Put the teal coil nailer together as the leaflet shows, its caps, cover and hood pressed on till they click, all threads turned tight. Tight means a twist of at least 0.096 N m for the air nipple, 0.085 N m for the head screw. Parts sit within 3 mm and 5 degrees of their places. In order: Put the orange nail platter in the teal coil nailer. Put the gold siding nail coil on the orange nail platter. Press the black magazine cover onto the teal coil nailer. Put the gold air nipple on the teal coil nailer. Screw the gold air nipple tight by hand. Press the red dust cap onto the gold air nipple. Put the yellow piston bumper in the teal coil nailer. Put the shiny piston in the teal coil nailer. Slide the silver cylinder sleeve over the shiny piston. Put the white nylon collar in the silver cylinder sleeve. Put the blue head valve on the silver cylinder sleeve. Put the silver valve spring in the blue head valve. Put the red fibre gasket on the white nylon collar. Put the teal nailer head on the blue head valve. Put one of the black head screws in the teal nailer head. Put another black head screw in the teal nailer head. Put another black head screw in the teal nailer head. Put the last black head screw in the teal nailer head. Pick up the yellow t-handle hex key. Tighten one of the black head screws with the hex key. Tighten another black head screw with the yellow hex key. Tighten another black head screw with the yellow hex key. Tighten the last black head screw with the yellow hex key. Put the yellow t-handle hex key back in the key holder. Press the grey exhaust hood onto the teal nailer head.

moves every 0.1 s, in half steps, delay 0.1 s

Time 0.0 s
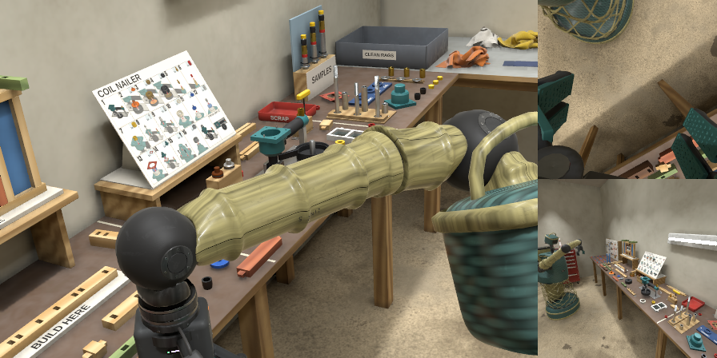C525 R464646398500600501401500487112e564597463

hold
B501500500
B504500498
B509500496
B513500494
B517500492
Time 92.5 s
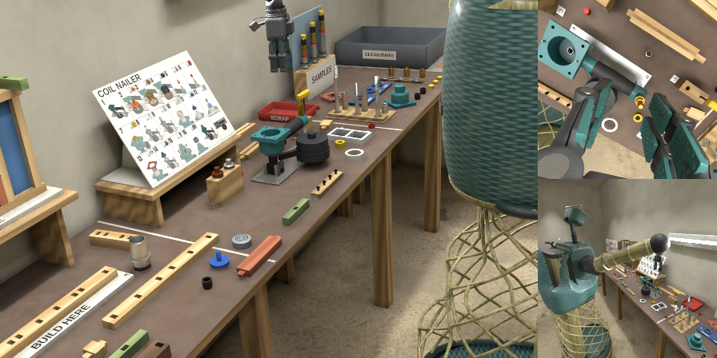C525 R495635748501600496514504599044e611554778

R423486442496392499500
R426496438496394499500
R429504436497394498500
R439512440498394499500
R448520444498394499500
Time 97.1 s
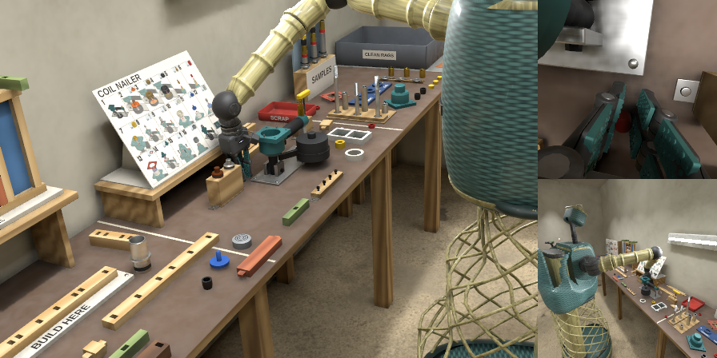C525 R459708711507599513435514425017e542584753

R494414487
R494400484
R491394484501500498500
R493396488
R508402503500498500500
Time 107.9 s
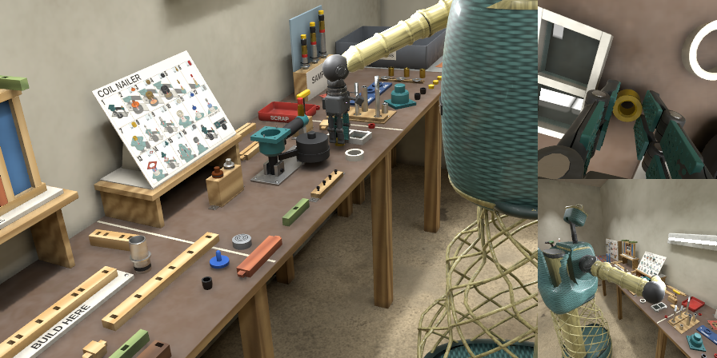C525 R540702759500600500451500413029e652612788

R482396483
R474396478
R463402466
R452410456
R441424448
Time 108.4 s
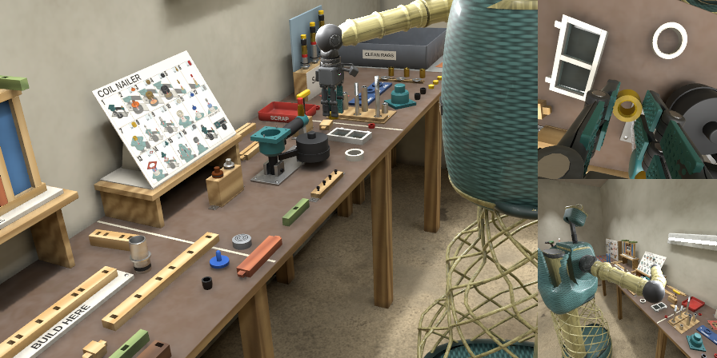C525 R535676754499600500451500413029e650609788

R432438440
R424456433
R420470430e385416488
R418482429e385422481
R418488429e385430474
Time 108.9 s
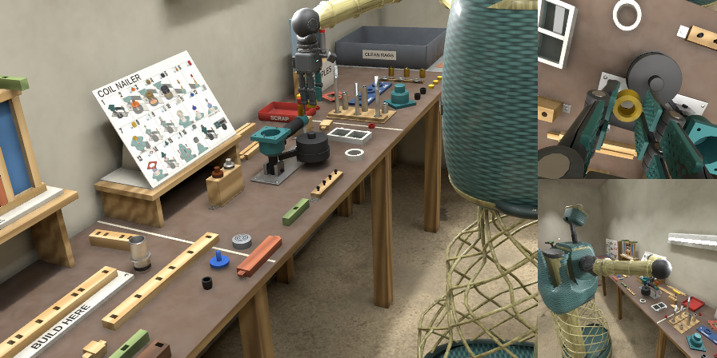C525 R516661738500600501451501413029e623585788

R416490427e387436468
R416492427e388446462
R418500431499498502500e392460460
R423516435e398474458
R441534448e417490466
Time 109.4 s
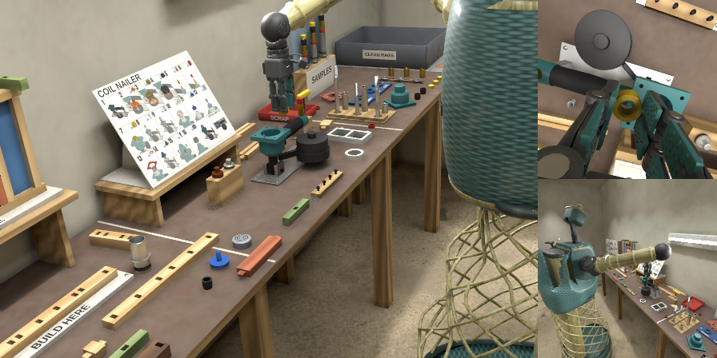C525 R494659719500600501451501413029e592569779

R467546471e448506480
R488538489e477512494
R500520500
hold
hold
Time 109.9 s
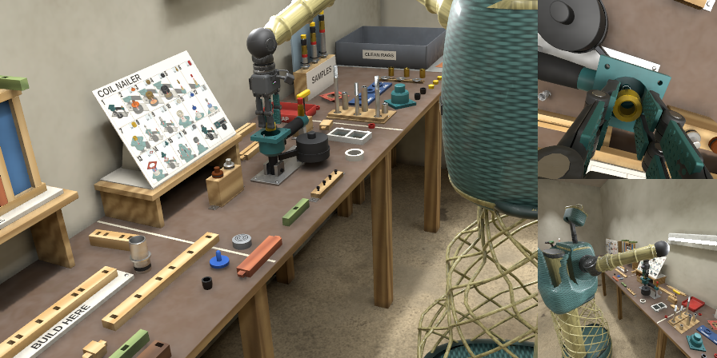C525 R485668712500600500452500412029e579568774

hold
R497506501
R493516503
R496528502
R500534500
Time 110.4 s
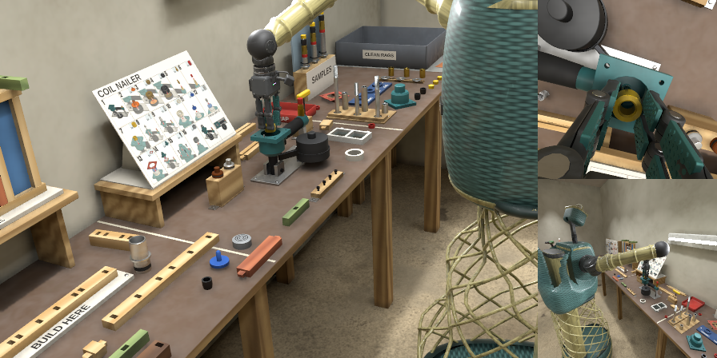C525 R485669712500600500452500412029e578569774

R501522498
hold
hold
R501506498
R503506499
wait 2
R504506498
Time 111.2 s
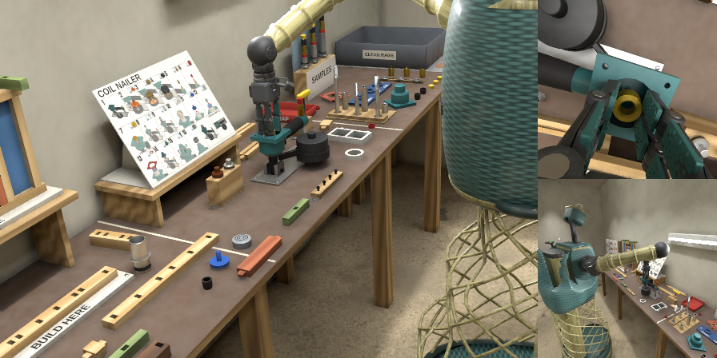C525 R484673712500600500452500412029e577570774

R506506499
hold
hold
hold
R504506498500500500511
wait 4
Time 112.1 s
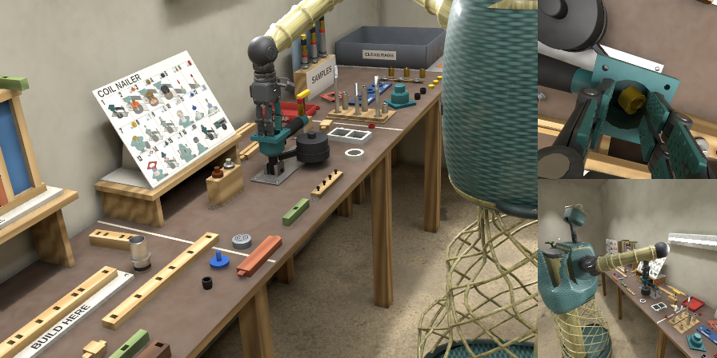C525 R485673712500600500452500412040e577570774

hold
hold
R501482498
R494460494
R467456473
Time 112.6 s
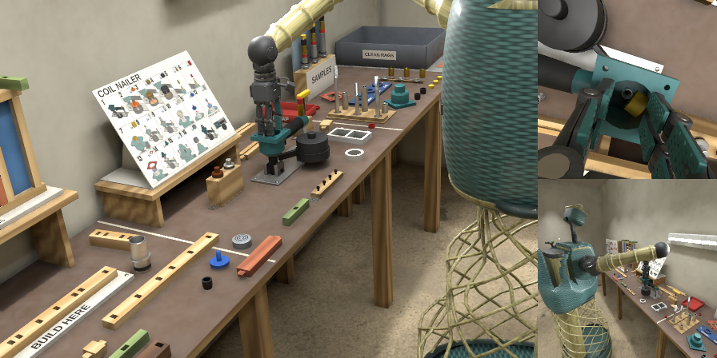C525 R485672712500600500452500412040e578570774

R441468451
R426484438
R421492438500502500506
R423496439
R426500441500502500500
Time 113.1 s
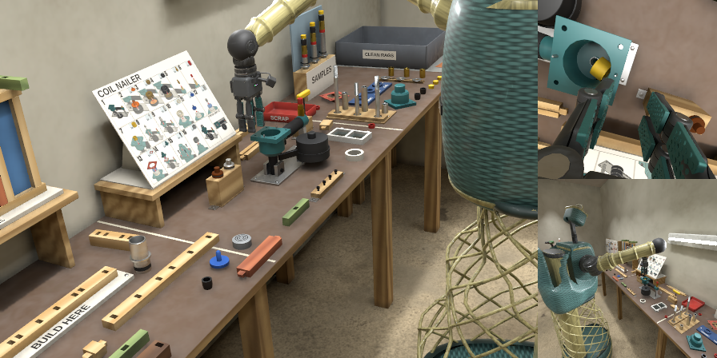C525 R470665701500600500451500413040e563565764

R430516443
R439532450
R462544470
R484542487
R498526499
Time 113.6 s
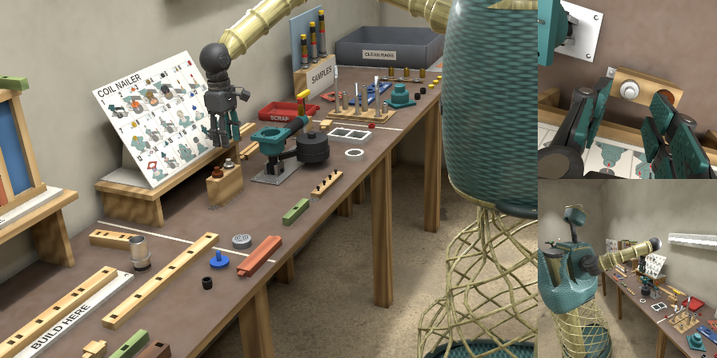C525 R453671688501600501451501413046e544567750

hold
hold
hold
hold
hold
hold
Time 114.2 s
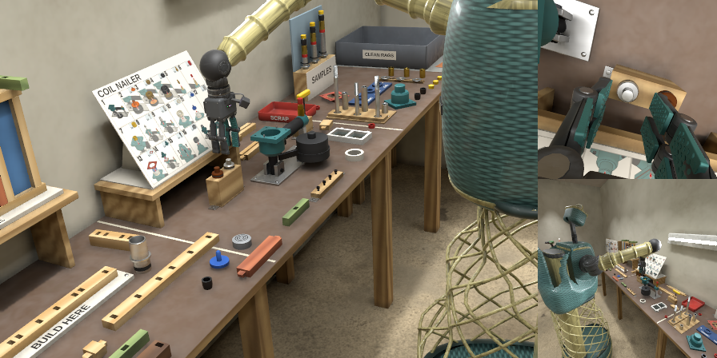C525 R453674687500600500451500413046e543569750

R502500501
hold
hold
hold
R499520497500502500478
R499540497
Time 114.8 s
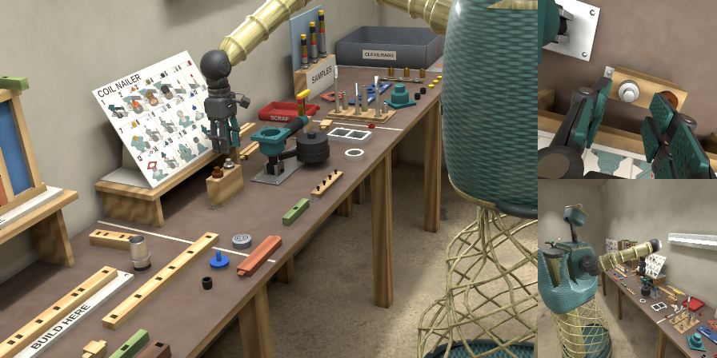C525 R453674688500600500451500413046e544569750

R501548498
R500538500
R501522498
R501508498
hold
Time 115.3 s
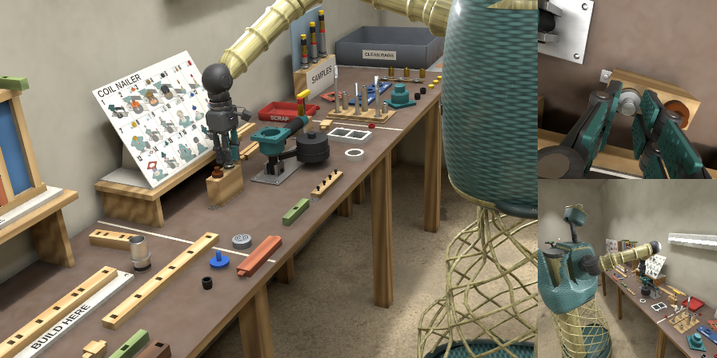C525 R453684688500600500450500413024e541573749

R500500500500500500476
hold
hold
hold
hold
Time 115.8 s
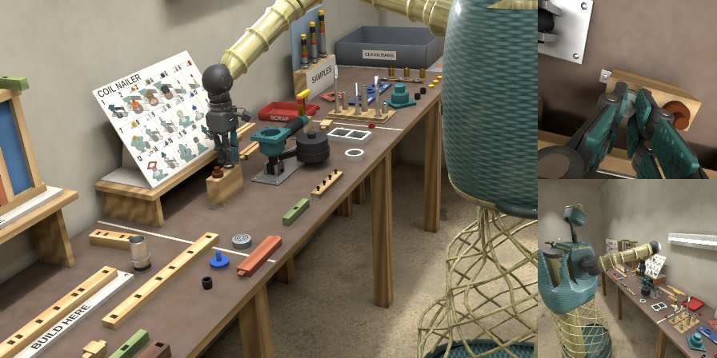C525 R453684688500600500450500413011e541573749

hold
hold
hold
R501498498
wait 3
R499472497
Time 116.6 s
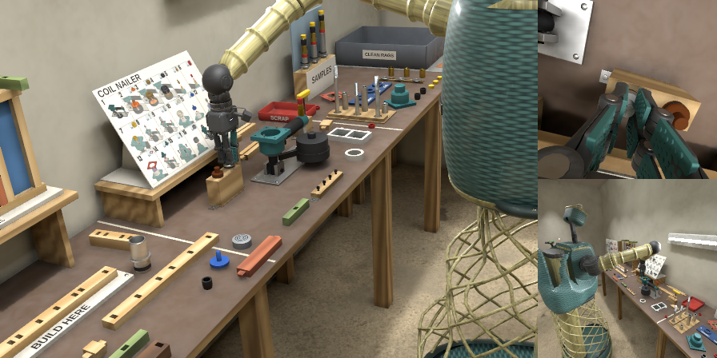C525 R453684688500600500450500413011e541573749

R499444497
R501418498
R503408502
R517406514498502499500
R536414526498504499500
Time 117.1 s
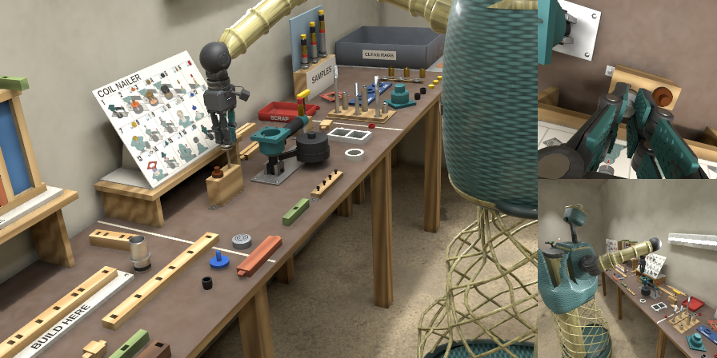C525 R454666688500600500450500414011e545566751

R553426540500506500500
R562436548501510498500
R567442552501512498500
R567444552501512498500
R568456553501512498500
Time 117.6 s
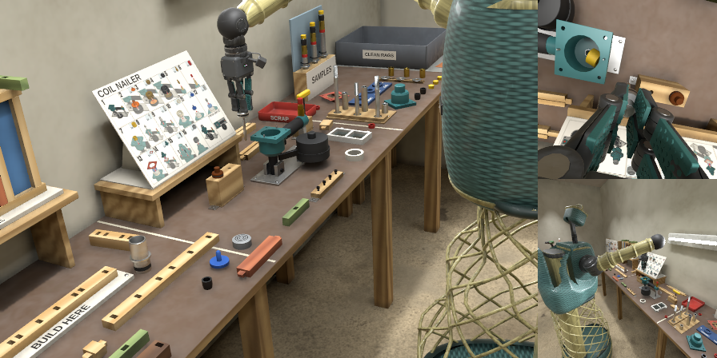C525 R469648700499600500443500418011e564558762

R565476550499512497500
R544508534499510497500
R522532514
R506530502
hold
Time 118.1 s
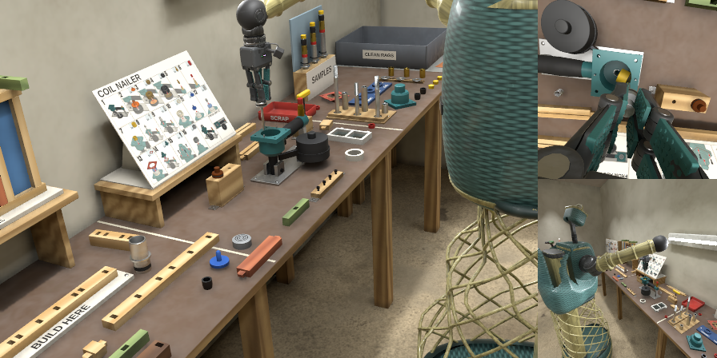C525 R480647708500600500437500422011e579559770

hold
hold
R509510511
R518522519502500501500
R519522518
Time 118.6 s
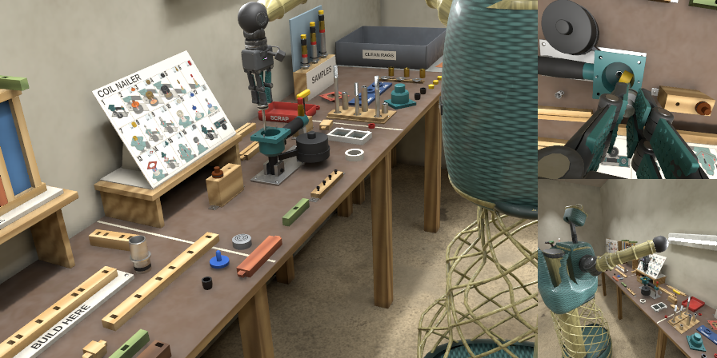C525 R482650710500600500437500422011e579560771

R512518508
R503516502
R501514498
R501508498
hold
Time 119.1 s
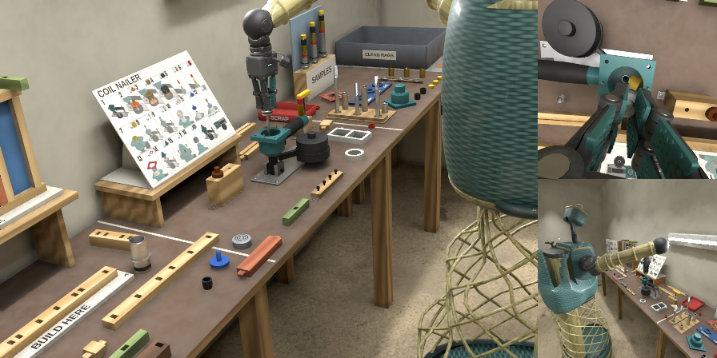C525 R484654712500600500437500422011e581562773

hold
hold
hold
R500502500
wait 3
R502502501
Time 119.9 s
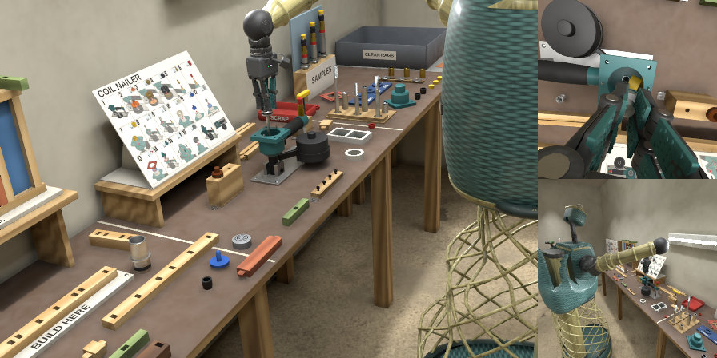C525 R484655712500600500437500422011e581563773

R503502502
R505502503
R507504504
R507504504
R505504503
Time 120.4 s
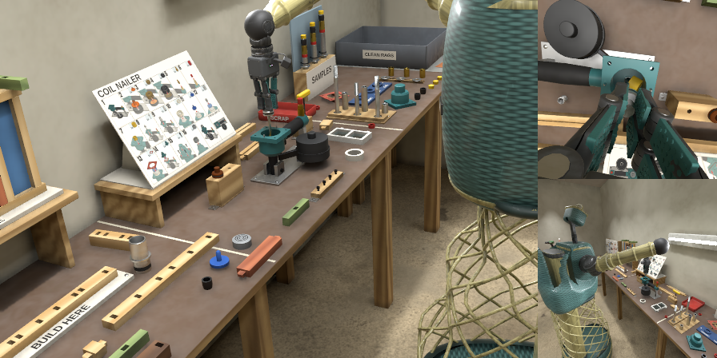C525 R485655713500600500437500422011e582563774

R503502502
R505502503
R506504502
R506502502
R507500504
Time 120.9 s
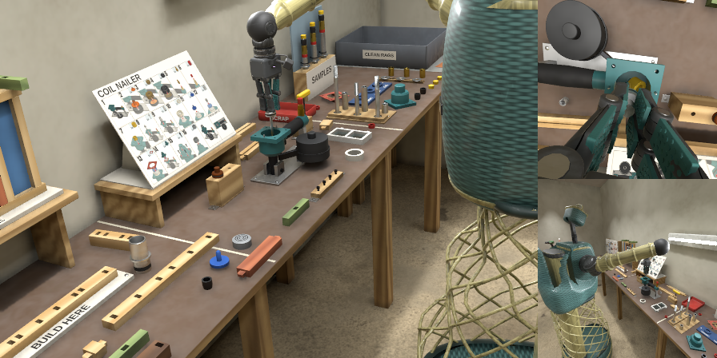C525 R486656714500600500437500422011e584564775

R508498506
R507492504
R505486503
R503482499
R499478497
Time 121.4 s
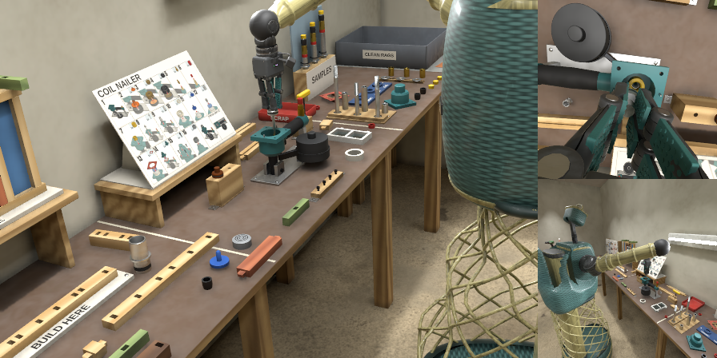C525 R488655716500600500437500422011e586564776

R494480494
R491486492
R494492494
hold
hold
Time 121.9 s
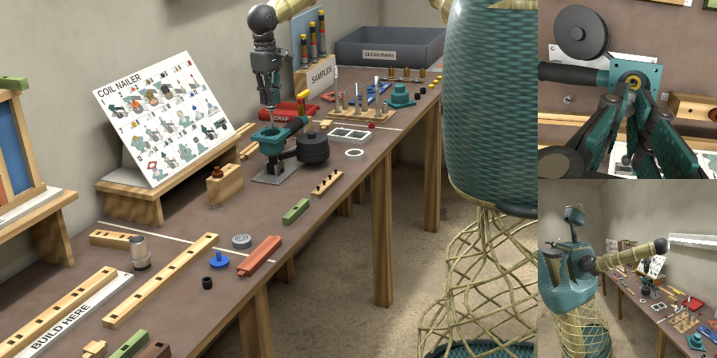C525 R487651714500600500437500422011e586562775

hold
R491500492
R484502484
R487520487
R496540495
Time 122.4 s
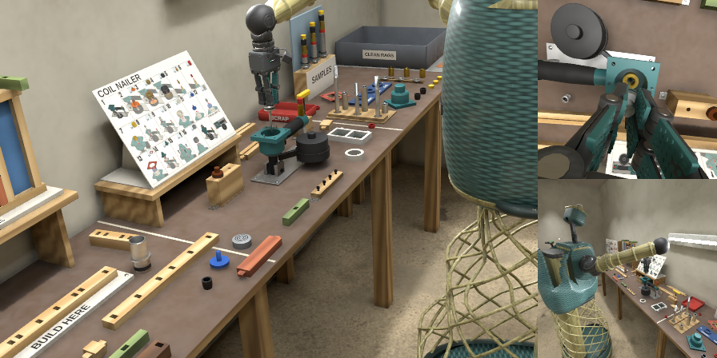C525 R485652713500600500437500423011e584562774

R500556500
R500558500
R501560498e486528503
R501558498
R501550498
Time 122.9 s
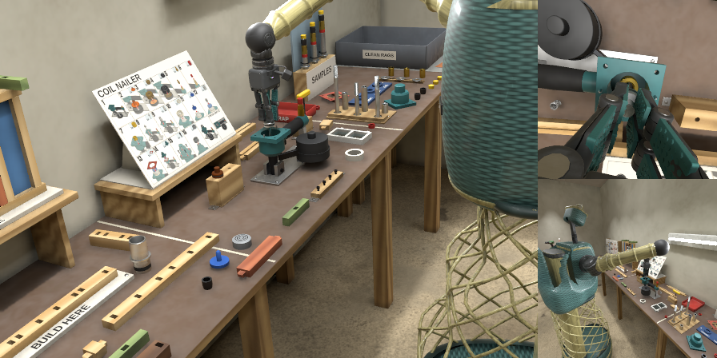C525 R485665713500600500437500422011e579567773

R501536498
R500518500
hold
hold
R501500498500500500513
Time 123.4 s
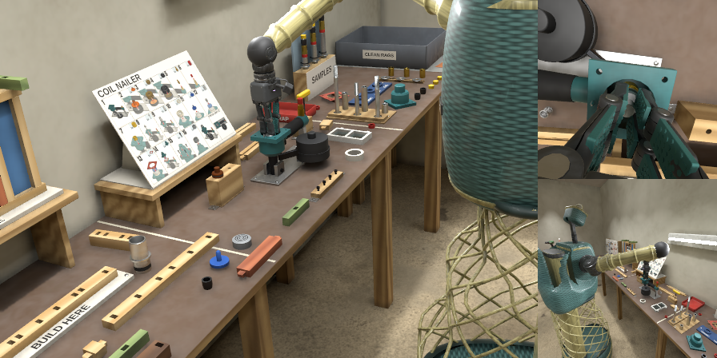C525 R485674713500600500437500422011e577570773

hold
hold
hold
hold
hold
R494478491500502500500
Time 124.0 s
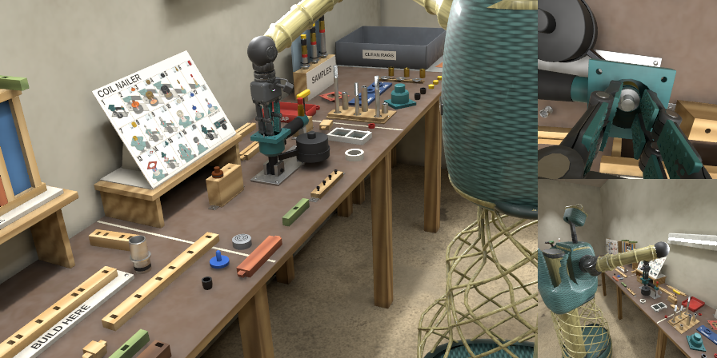C525 R485673713500600500437500422024e577570773

R485456476500508500500
R466456446500518500500
R448476420500528500540
R437494407501542498540
R436502405500556500540
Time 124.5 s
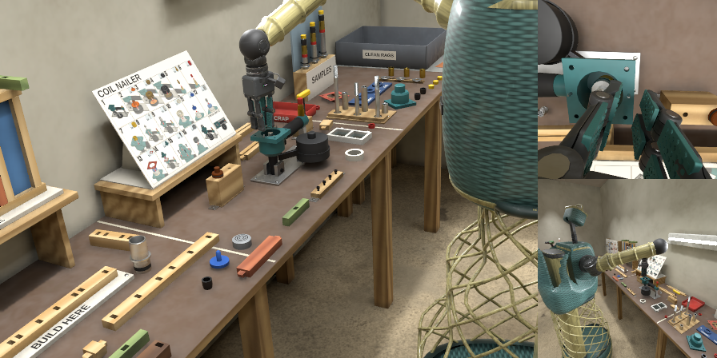C525 R478666703500600500428500431025e569564767

R439504407500562500529
R439502407499564502500
R438502406499564502500
R438504406500564500500
R439504407500564500500
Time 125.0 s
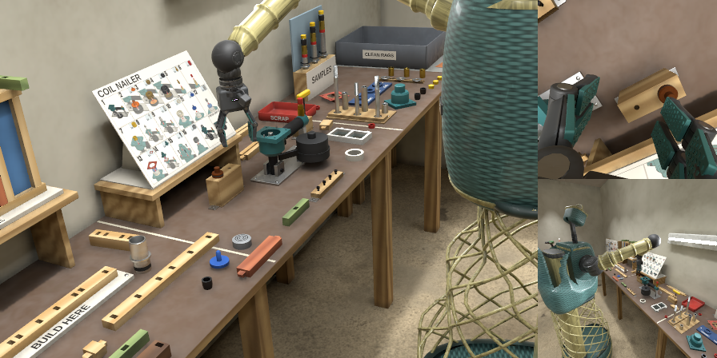C525 R461667678500600500402500480071e545559747

R439504407499562502500
R438504406501562503500
R439504407501564503500
R438504409499564502500
R438504409499564502500
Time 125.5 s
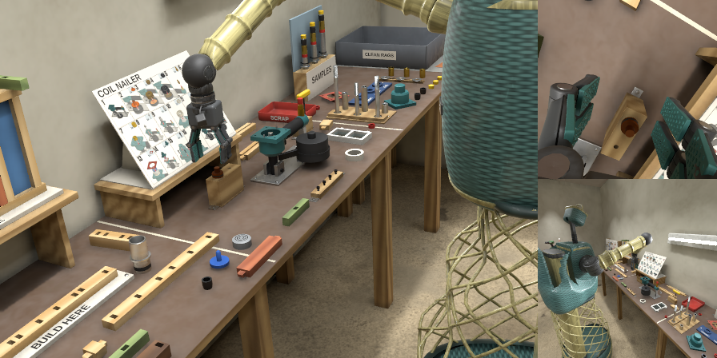C525 R444668652500600501408500538071e526558722

R438504409499564502500
R437504407499562502500
R437504407501562503500
R437502407502564501500
R438504409500564500500
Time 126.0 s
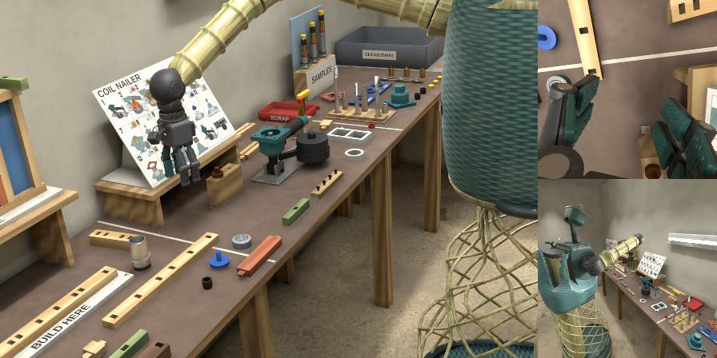C525 R427669627500600500445500583071e512561695

R438504409499564502500
R437504410501562503500e474534384
R437506410501556503500e477542379
R441520412501546503500e480562389
R449536425501536503500e482578401
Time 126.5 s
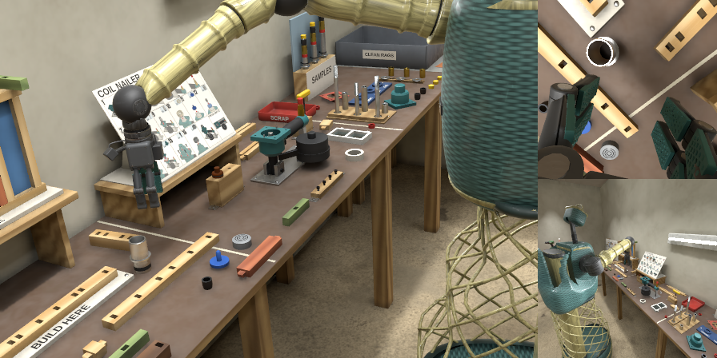C525 R411671602500600500499500600071e504571664

R466548453501520503500e488568432
R483550479499508502500e496548466
R495530497
R499510502
hold
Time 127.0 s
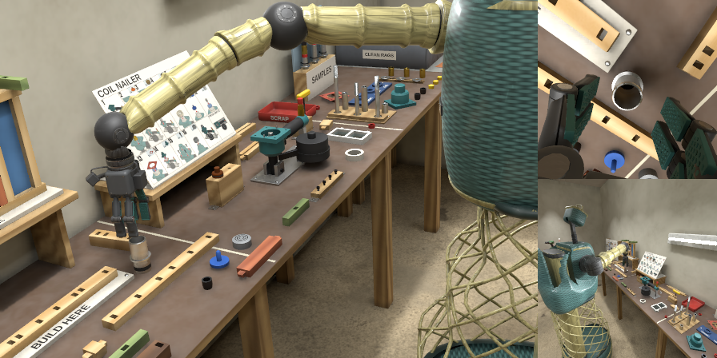C525 R403681591500600500517500598071e502587648

hold
hold
hold
R501500503
R501500503
hold
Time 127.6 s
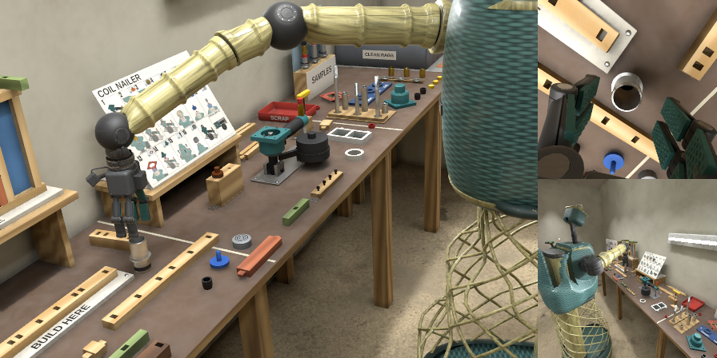C525 R403681591500600500517500599071e502586649

hold
R500518500502500501484
R499534497
R501548496
R499548497500500500500
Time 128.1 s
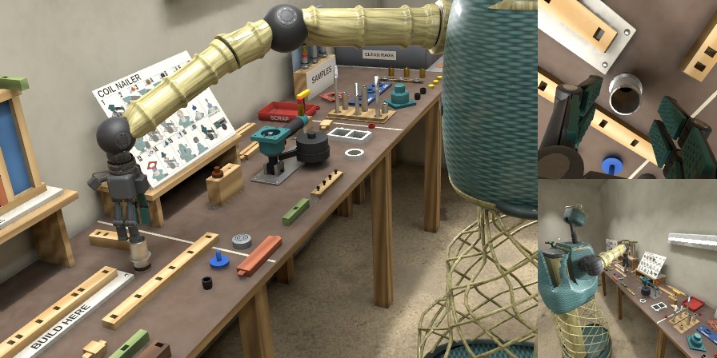C525 R403685591500600500517500599057e501589648

R501542498
R500530500
R500518500
R502508501
hold
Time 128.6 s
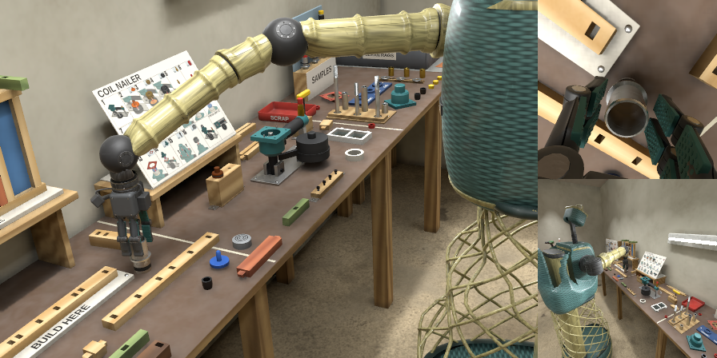C525 R403695591500600500517500599055e501596646

hold
hold
hold
R500500500
R500500500500500500478
hold
